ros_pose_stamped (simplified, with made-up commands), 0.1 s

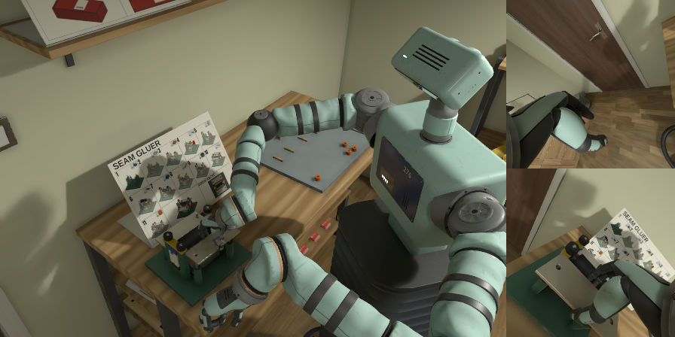R 532 -112 146, 0 -1 -100, 57 -82 0, 49, tips 13 8 105, 20 69 105, 5 69 105. L 558 234 292, 0 1 -100, -100 0 0, 20, tips 13 -16 104, 12 -62 105, 5 -36 62. Base. Camera 597 663 992, -18 -77 -61, -97 23 0
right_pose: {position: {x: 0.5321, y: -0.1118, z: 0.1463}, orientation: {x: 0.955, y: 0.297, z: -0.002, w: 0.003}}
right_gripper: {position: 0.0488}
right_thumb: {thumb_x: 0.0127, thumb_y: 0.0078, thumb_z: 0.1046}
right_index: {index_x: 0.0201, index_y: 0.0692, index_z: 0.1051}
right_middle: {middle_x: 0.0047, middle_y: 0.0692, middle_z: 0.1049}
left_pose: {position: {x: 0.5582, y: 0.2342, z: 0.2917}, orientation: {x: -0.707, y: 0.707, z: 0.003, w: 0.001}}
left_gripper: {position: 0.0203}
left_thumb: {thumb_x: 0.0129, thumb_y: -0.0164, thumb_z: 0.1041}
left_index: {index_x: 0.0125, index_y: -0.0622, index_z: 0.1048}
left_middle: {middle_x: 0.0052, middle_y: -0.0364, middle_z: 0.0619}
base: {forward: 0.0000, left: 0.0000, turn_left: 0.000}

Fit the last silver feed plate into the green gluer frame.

right_pose: {position: {x: 0.5314, y: -0.1106, z: 0.1297}, orientation: {x: 0.954, y: 0.298, z: 0.000, w: 0.000}}
right_gripper: {position: 0.0340}
right_thumb: {thumb_x: 0.0136, thumb_y: 0.0261, thumb_z: 0.1025}
right_index: {index_x: 0.0188, index_y: 0.0598, index_z: 0.1044}
right_middle: {middle_x: 0.0053, middle_y: 0.0599, middle_z: 0.1032}
left_pose: {position: {x: 0.5578, y: 0.2339, z: 0.2919}, orientation: {x: -0.707, y: 0.707, z: 0.002, w: 0.001}}
left_gripper: {position: 0.0202}
left_thumb: {thumb_x: 0.0128, thumb_y: -0.0165, thumb_z: 0.1041}
left_index: {index_x: 0.0124, index_y: -0.0620, index_z: 0.1048}
left_middle: {middle_x: 0.0052, middle_y: -0.0363, middle_z: 0.0618}
